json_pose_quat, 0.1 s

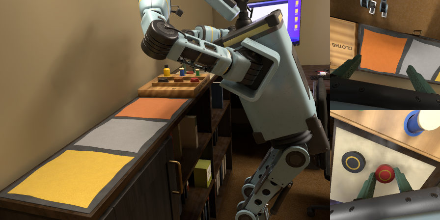R 455 -352 37, -1 -1 -100, 82 58 -1, 45. L 384 197 259, 0 0 -100, 0 100 0, 110. Base. Camera -106 1345 429, 38 -86 -33, -92 -37 -10
{"right": {"position": [0.455, -0.352, 0.037], "rotation": [0.001, -0.460, -0.888, 0.005], "gripper": 0.045}, "left": {"position": [0.384, 0.197, 0.259], "rotation": [0.000, -0.001, -1.000, -0.002], "gripper": 0.110}, "base": [0.000, 0.000, 0.000]}

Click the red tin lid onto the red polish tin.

{"right": {"position": [0.453, -0.349, 0.077], "rotation": [0.002, -0.460, -0.888, 0.005], "gripper": 0.036}, "left": {"position": [0.384, 0.198, 0.259]}}
